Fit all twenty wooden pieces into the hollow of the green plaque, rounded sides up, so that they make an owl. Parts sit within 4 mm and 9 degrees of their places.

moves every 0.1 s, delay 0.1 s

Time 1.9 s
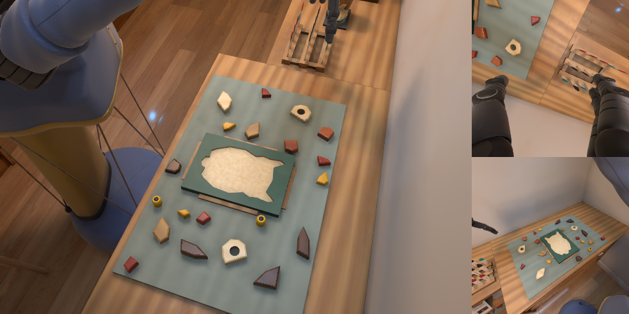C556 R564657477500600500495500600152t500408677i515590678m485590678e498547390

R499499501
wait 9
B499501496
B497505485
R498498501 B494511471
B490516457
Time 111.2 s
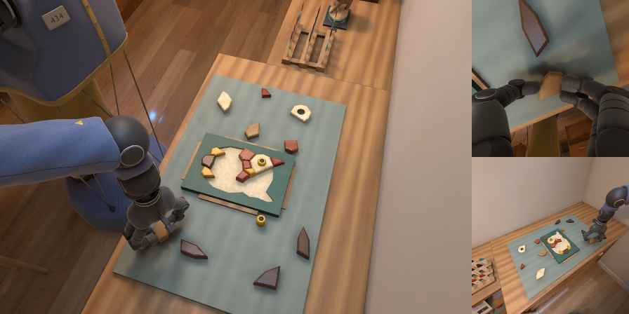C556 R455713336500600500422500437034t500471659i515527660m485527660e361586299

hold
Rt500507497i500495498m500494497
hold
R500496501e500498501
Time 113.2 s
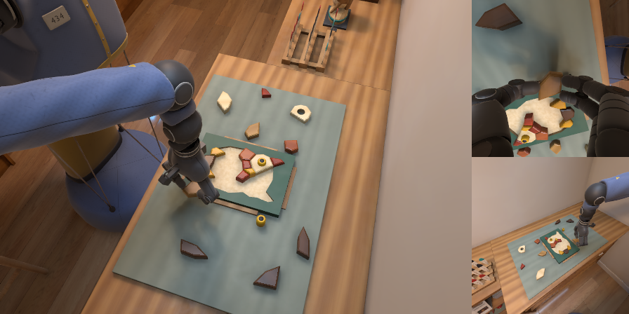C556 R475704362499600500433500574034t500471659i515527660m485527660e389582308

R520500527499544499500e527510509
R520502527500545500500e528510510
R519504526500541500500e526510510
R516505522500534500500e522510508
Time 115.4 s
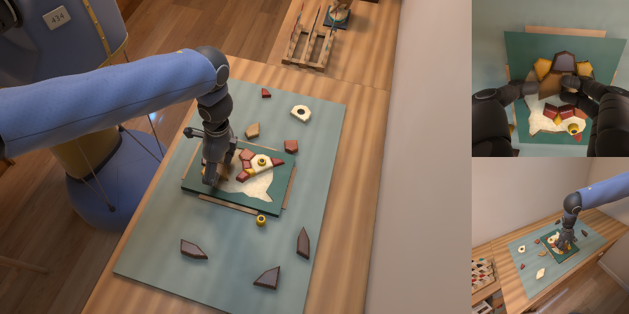C556 R490712380500600500532500595034t500471659i515527660m485527660e411588316

hold
R500499501i500496498m500495498
Rt500503499i500498499m500497499
Rt500499500i500501500m500501500
Rt500498500i500502500m500502500
hold
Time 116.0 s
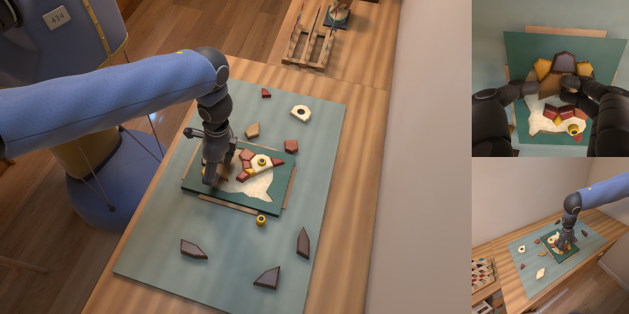C556 R490712380500600500532500595034t500471659i515527660m485527660e411589316

hold
hold
R500497501
R500494501
R500491502500499500500
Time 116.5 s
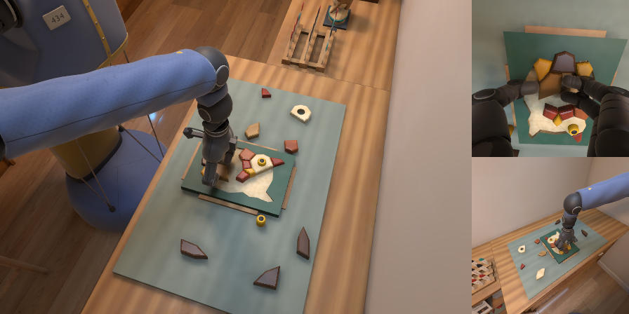C556 R490712380500600500532500595037t500469659i515529660m485529660e411588316

R501489504500497500500
R504489509500490500500
R508491514500482500500e512492511
R513494521499473500500e519491516
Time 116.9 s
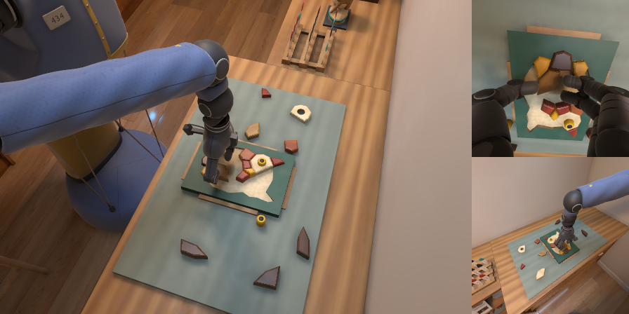C556 R491708382500600500526500597037t500469659i515529660m485529660e411586317

R517497527500465500500e524491520
R519499531500459500500e527492523
R521498532500456500500e528492525
R521498534500454500500e528492527
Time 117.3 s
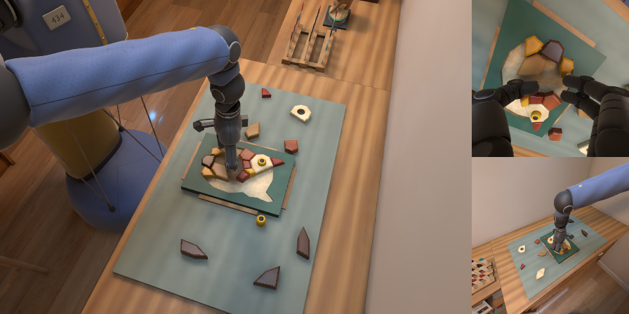C556 R497707392500600500478500598037t500469659i515529660m485529660e421582326

R521499534500454500500e528492528
R521500533500454499500e526491529
R521501532501456499500e525493529
R518503529501461500500e522496526
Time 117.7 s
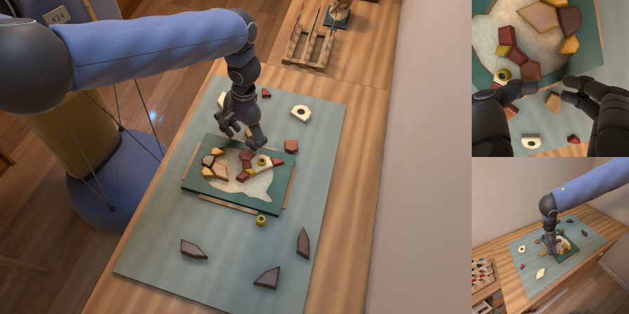C556 R506707405500600500423500563037t500469659i515529660m485529660e433577338

R515505525500467500500e519499522
R511505518500476499500e514501516
R507504512500484499500e509501510
R503502506500492499500
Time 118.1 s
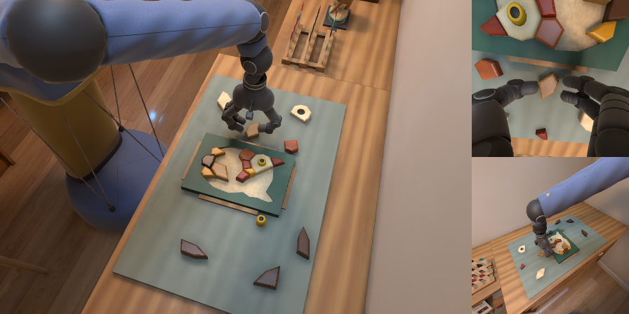C556 R513709416499600500402499520037t500469659i515529660m485529660e441575349

hold
hold
hold
R500500500500499500500t500499500i500502500m500502500
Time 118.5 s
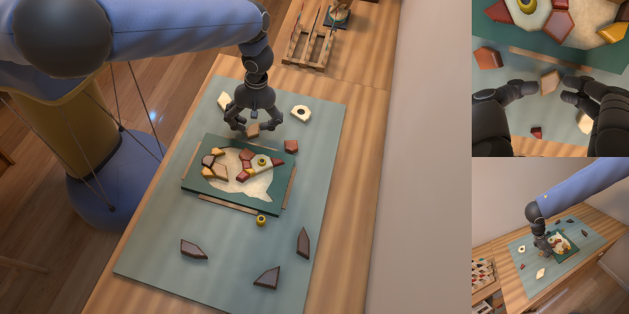C556 R514710417500600500401500512037t500469659i515529660m485529660e442575350

R500502499500498500500
R500505499500498500500
R500507500500498500500
R500508501
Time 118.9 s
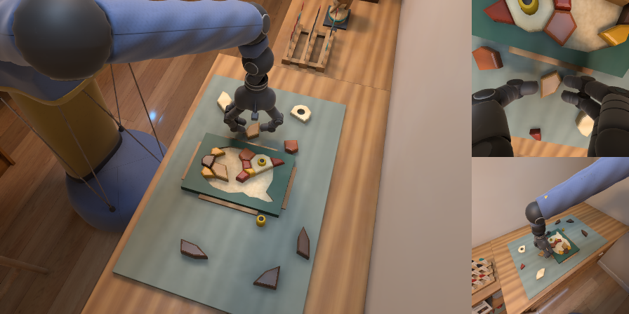C556 R514711416500600500401500510040t500469659i515531660m485531660e442576350

R499508502
R499505502
R499502501
R499500501
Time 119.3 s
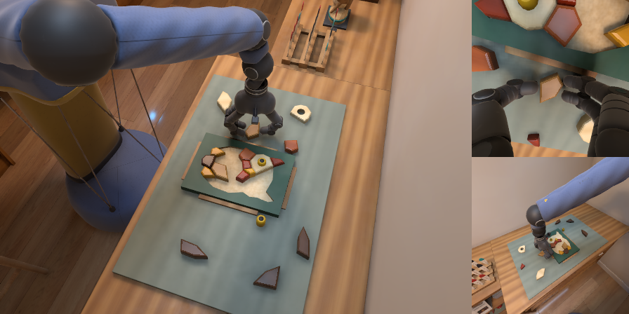C556 R514715416500600500400500509040t500469659i515531660m485531661e443578350

hold
hold
R500499501
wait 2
Rt500506500i500495500m500494500
hold
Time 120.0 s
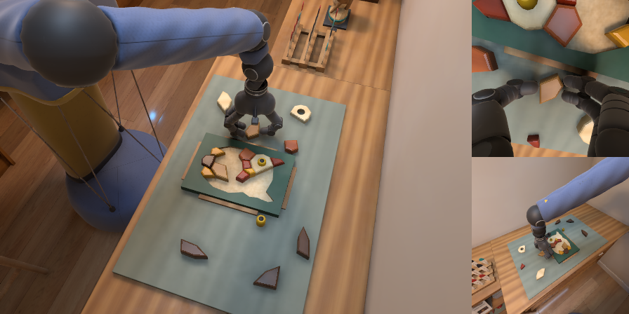C556 R514715416500600500400500509040t500469659i515531660m485531661e443579350

Ri500495500
Rt500499500i500499500m500499500
Rt500503497i500497498m500496497
Rt500507496i500494497m500493496
Rt500505498i500496499m500495498
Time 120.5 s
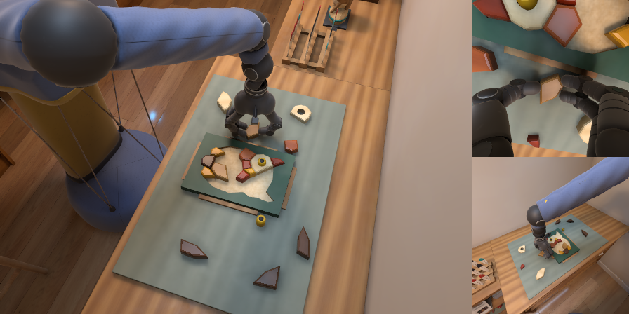C556 R514715416500600500400500509032t500472659i515527660m485527661e443579350

Rt500506497i500495498
R500498501t500507497m500494498
R500496501
R499493502
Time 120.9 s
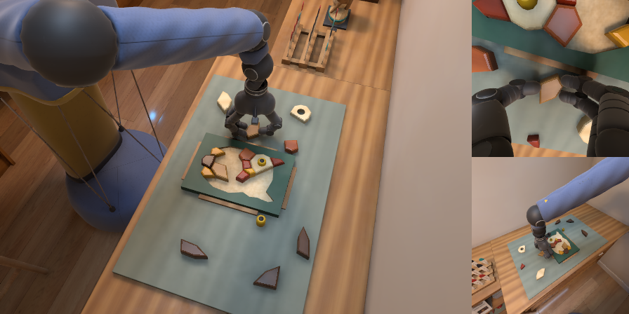C556 R514715416500600500400500509032t500472659i515526660m485526660e443579350

R499491502t500506497
R500492501
R500496501m500495498
hold
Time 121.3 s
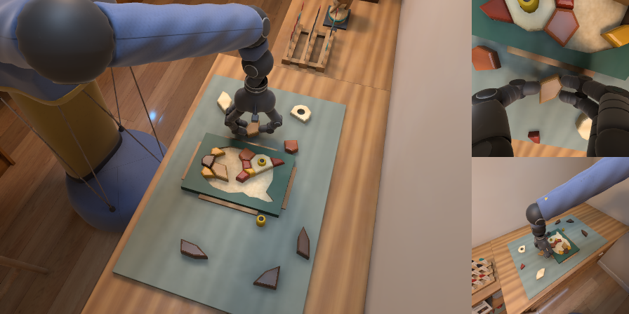C556 R514713416500600500400500509032t500472659i515526660m485526660e443577350

hold
hold
R499494501
R499489501
R498484499500502500500
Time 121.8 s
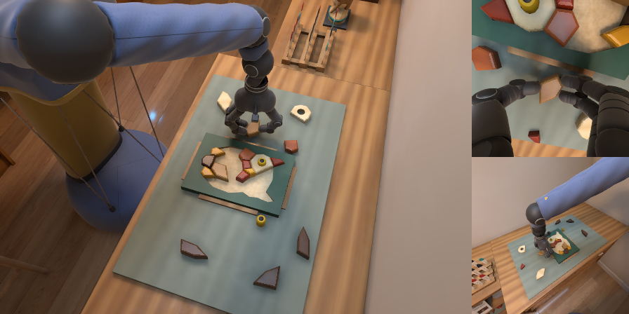C556 R514712416500600500400500509032t500472659i515526660m485526660e442577349

R496481496500504500500e491490496
R491482489500508500500
R485487483500513500500
R478493475500519500500
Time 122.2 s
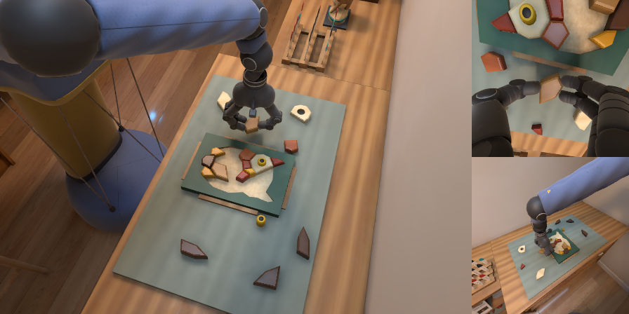C556 R512705414500600500401500515032t500472659i515526660m485526660e438572347

R473497469500524500500
R470500466500526501500t500507497m500494498e470506467
R470501465500526501500t500508496i500494498e469506469
R474503470499523501500m500493498
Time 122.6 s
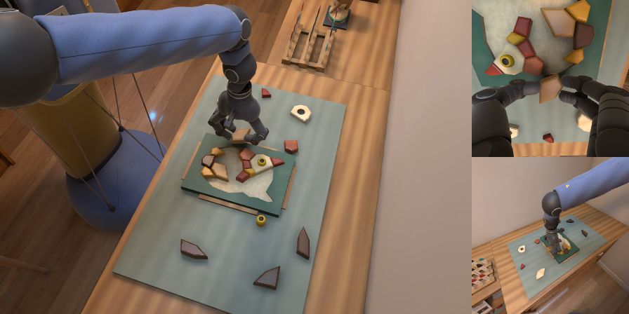C556 R502704401501600501411500546032t500472659i515526660m485526660e427574335

R479505477499518501500t500509496i500493498
R486504485500512500500m500492497
R492502491500508500500t500507497i500494498m500493498
R496501497t500506497i500495498m500495498
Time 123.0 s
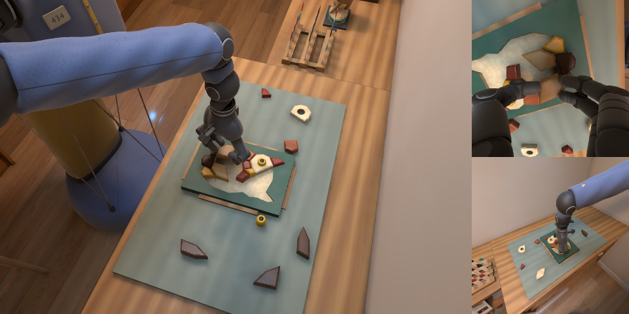C556 R493706390500600501427500568031t500473659i515526660m485526661e417577325

R498500500
R499499501t500505497i500496498
hold
Rt500505498
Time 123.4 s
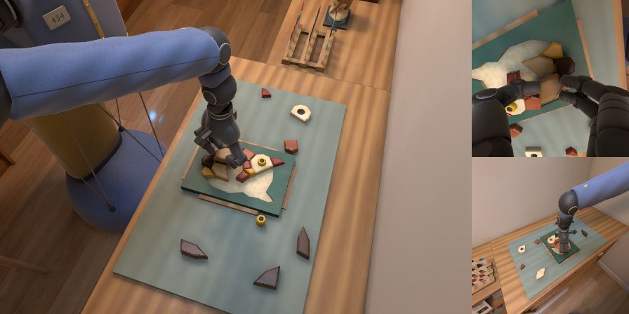C556 R492707389500600500429500570031t500472659i515526660m485526661e416577324

R500500501
R500501501499499500500
R500503501
R500504502
R499505502
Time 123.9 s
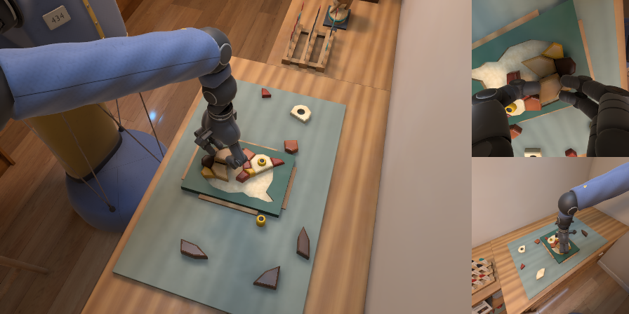C556 R492708389500600500428500570031t500472659i515526660m485526661e416578324

R499504501
R499504501
R500504501
R500504502
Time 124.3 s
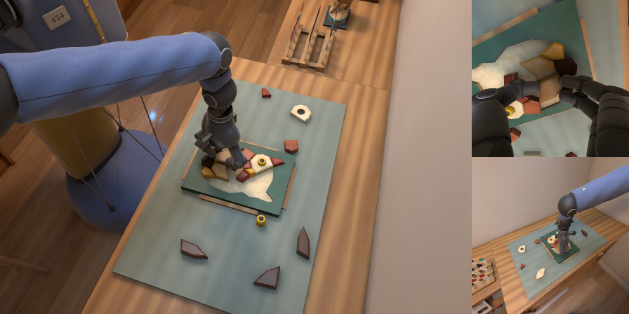C556 R492710389500600500428500570031t500472659i515526660m485526661e417579324

hold
hold
hold
Rt500503499i500498499m500497499
Rt500501500i500499500m500499500
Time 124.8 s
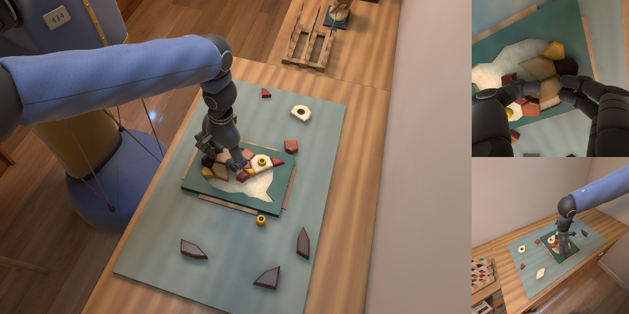C556 R492711389500600500428500570031t500472659i515526660m485526661e418580324

Rt500499500i500501500m500501500
Rt500497500i500503500m500503500
R499499501t500495500i500505500m500505500
Rt500493500i500507500m500507500
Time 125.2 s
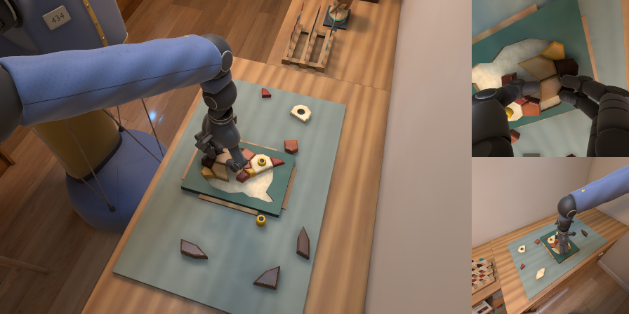C556 R492711389500600500428500570034t500471659i515527660m485527661e418580324

hold
hold
R500498501
R500495501e499498500
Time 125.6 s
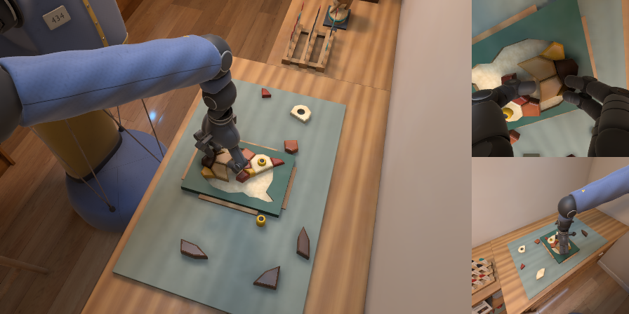C556 R492711389500600500428500570046t500465659i515533660m485533661e418580324

R500492503e499496501
R500490506500499500500e499495501
R499490514500498500500e503495505
R500491525500496500500e510495510
